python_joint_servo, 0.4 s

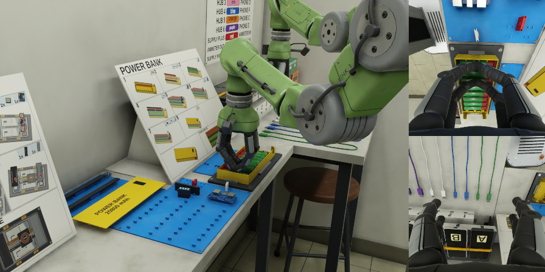R joints 52 -23 84 46 130 135 -12, 324 -513 146, 0 0 -100, 0 100 0, 126, tips 18 -74 147, 18 74 147, -18 74 147, -18 -75 146. L joints -47 -8 34 79 139 125 -3, 343 -103 40, 0 -9 -100, 99 -10 1, 0, tips 19 4 145, 18 -6 145, -18 -6 146, -18 4 146. Torso joints 768. Base. Camera 128 828 420, 29 -90 -31, -95 -31 3
right.servo_j([0.907, -0.408, 1.461, 0.802, 2.262, 2.353, -0.210])
right.gripper.move(0.126)
right.move_thumb(0.018, -0.074, 0.147)
right.move_index(0.018, 0.074, 0.147)
right.move_middle(-0.018, 0.074, 0.147)
right.move_ring(-0.018, -0.075, 0.146)
left.servo_j([-0.812, -0.143, 0.587, 1.378, 2.432, 2.190, -0.049])
left.gripper.move(0.000)
left.move_thumb(0.019, 0.004, 0.145)
left.move_index(0.018, -0.006, 0.145)
left.move_middle(-0.018, -0.006, 0.146)
left.move_ring(-0.018, 0.004, 0.146)
torso.move(0.768)
base.move(0.000, 0.000, 0.000)

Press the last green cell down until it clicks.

right.servo_j([0.908, -0.414, 1.470, 0.804, 2.259, 2.359, -0.214])
right.move_ring(-0.018, -0.074, 0.146)
left.servo_j([-0.812, -0.161, 0.616, 1.390, 2.409, 2.237, -0.079])
left.move_thumb(0.019, -0.017, 0.133)
left.move_index(0.018, 0.027, 0.126)
left.move_middle(-0.018, 0.025, 0.127)
left.move_ring(-0.018, -0.026, 0.126)
torso.move(0.766)
base.move(0.000, 0.000, -0.001)
